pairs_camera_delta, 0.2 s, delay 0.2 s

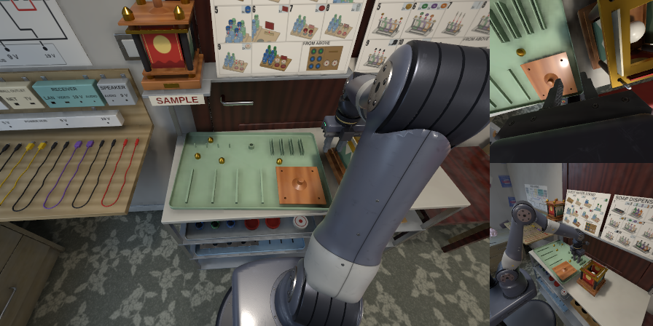R 294 -51 708, 1 62 78, 100 -2 1, 36. Base. Camera 691, 0 -62 -78

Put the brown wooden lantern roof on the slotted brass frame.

position x=-72 y=+66 z=+21 rotation rx=+0.0 ry=+0.2 rz=+1.3 | base forward=+0 left=+0 turn_left=+0.0
